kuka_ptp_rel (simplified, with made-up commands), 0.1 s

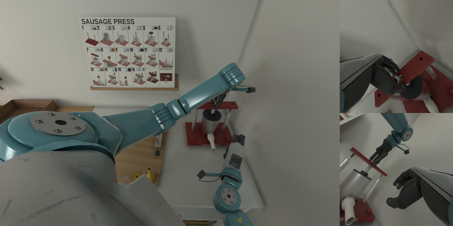R joints 24 -3 -63 81 -76 -44 98, 498 129 157, 77 34 -54, 55 6 83, 40, tips 15 19 124, 21 74 125, 4 74 125. L joints 54 19 -28 79 3 -103 60, 601 292 216, -1 -1 -100, -68 -73 1, 38, tips 16 -22 124, 24 -74 125, 6 -74 125. Torso joints 424. Base. Head 47 42. Camera 91 61 627, 50 54 -67, 74 -68 0

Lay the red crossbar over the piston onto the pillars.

R: GRIP(40.2)
L: PTP_REL {A1 -0.15, A2 -0.06, A3 -0.04, A4 -0.26, A5 -0.08, A6 0.35, A7 0.09}
L: GRIP(23.0)
